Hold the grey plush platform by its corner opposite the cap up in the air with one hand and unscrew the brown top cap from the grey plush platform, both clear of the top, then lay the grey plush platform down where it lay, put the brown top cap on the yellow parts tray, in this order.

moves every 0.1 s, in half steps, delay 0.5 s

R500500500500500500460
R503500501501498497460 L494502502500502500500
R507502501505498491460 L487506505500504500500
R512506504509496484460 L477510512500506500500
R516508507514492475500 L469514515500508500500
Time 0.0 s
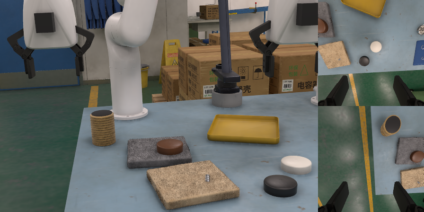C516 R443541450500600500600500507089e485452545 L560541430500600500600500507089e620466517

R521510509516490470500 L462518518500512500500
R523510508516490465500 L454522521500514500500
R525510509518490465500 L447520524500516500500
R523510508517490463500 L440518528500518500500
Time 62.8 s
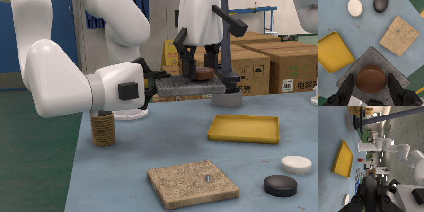C516 R499551475586500550500400500018e426474515 L519543459500600500425500433070e597468531

L500500500500618500500e504500494
L500500500500616500500
L500500500500616500500
L502500499500616500500
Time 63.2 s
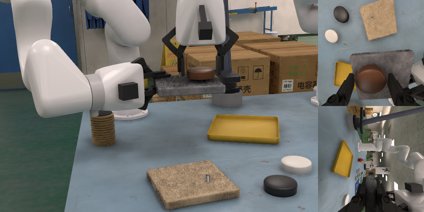C516 R499551475586500550500400500018e426474515 L519543459500600500400500510070e599467528

L500502500500618500500
L500502500500620500500
L500500500500616500500
L500500500500616500500
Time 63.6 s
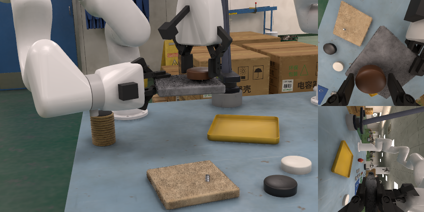C516 R499551475586500550500400500018e426475515 L519543459500600500440500580070e600468527

L498500501500618500500
L502500499499616498500
L500500500500616500500
L500500500500618500500
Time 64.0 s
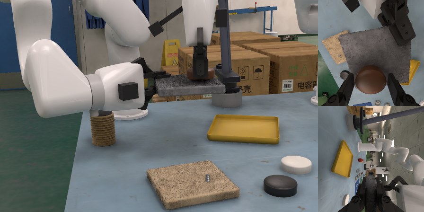C516 R499551475586500550500400500018e426474515 L519543459500600500519500598070e603468524

L501500497500618500500
L500500500500620500500
L498500501500596500474
L500500500500558500500
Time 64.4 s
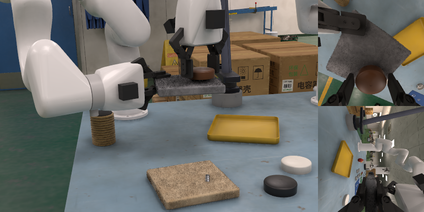C516 R499551475586500550500400500018e426474515 L519543459500600500584500554070e605468522

L498498501500500500500
L500498500500438500500
L500500500500396500500
L500500500500382500500
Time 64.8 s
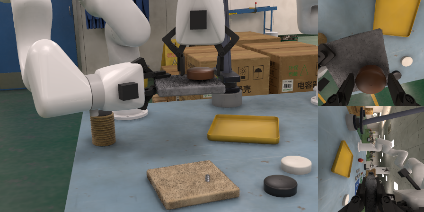C516 R499551475586500550500400500018e426474515 L519543459500600500596500473070e607469519

L500500500500380500500
L500500500500382500500
L500500500500380500500
L500500500500380500500
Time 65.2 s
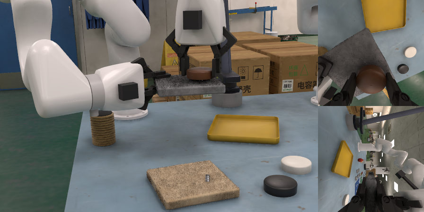C516 R499551475586500550500400500018e426475515 L519543459500600500594500466060e607469519

L500500500500382500500
L500500500500382500500
L500500500500380500500
L500500500500382500500
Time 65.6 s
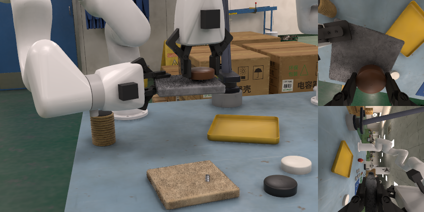C516 R499551475586500550500400500018e426475515 L519543459500600500588500547059e605469521

L500500500500382500500e486498519
L500500500500380500500
L501498502500380500500
L500498500500382500500
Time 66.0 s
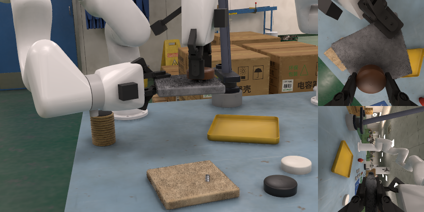C516 R499551475586500550500400500018e426475515 L519543459500600500524500597059e603468524

L500498500500382500500
L500498500500380500500
L500498500500382500500
L500498500500380500500
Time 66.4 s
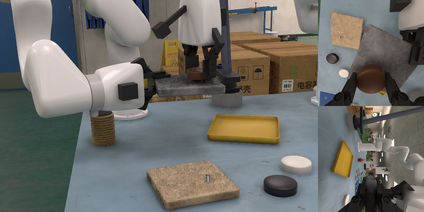C516 R499551475587500550500400500018e426475515 L519543459500600500444500583059e600468527

L500496500500380500500
L500496500500382500500
L500496500500382500500
L499496498500380500500
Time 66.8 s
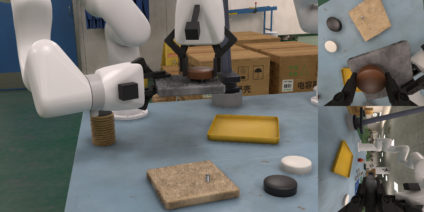C516 R499551475586500550500400500018e426475515 L519543459500600500401500514059e599467529

L500496500500380500500
L499500503500382500500
L500500500500382500500
L499500498500380500500
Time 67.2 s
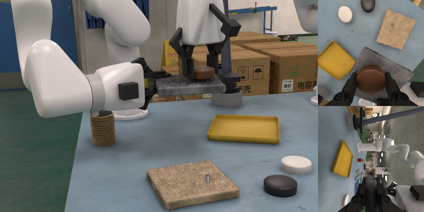C516 R499551475586500550499400500018e426475515 L519543459500600500423500436059e597467531

L502500499500406500500
L499500503500452500500
L500498500500486500500
hold
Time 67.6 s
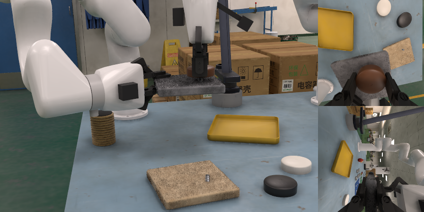C516 R499551475586500550500400500018e426475515 L519542459500600500496500400059e595468533

L500500500
L501498502
L501482502
R500500500 L501464502
